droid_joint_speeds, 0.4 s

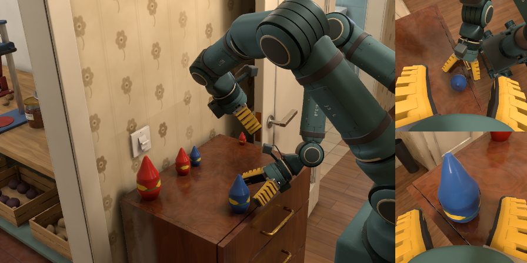R joints 0 57 5 130 149 52 -27, 489 37 58, 56 68 -47, 77 -64 0, 76. L joints 0 27 12 102 9 62 65, 492 51 284, -22 -50 -83, -84 53 -9, 69. Torso joints 167. Camera -91 970 800, 56 -69 -45, -79 -61 -4

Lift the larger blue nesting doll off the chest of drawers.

[-0.08, 0.24, 0.02, -0.30, 0.07, -0.06, 0.02, 0.14, 0.00, 0.00, 0.00, 0.00, 0.00, 0.00, 0.00, 0.22, 0.000]
